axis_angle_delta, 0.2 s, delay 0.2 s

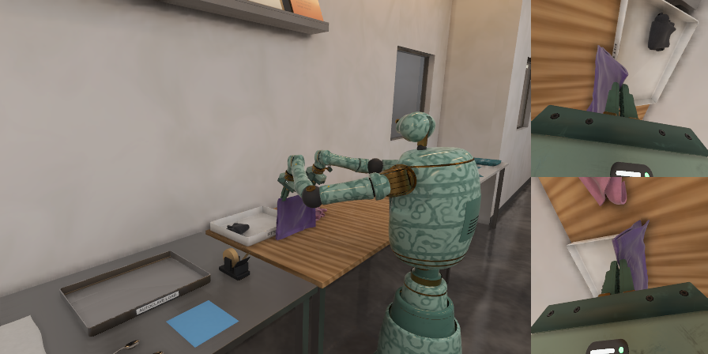R 633 47 229, 40 0 -91, -91 -1 -40, 4. L 631 260 226, 39 1 -92, 92 0 39, 4. Base. Camera -495 1449 706, 71 -67 -22, -69 -73 -1

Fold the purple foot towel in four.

right position: -3.1 -0.1 -2.6; rotation: 0.06 -0.99 0.11 3.1; gripper: 0.1
left position: -3.1 0.0 -2.5; rotation: -0.06 -1.00 -0.01 3.4; gripper: 0.1
base: 0.0 0.0 0.0
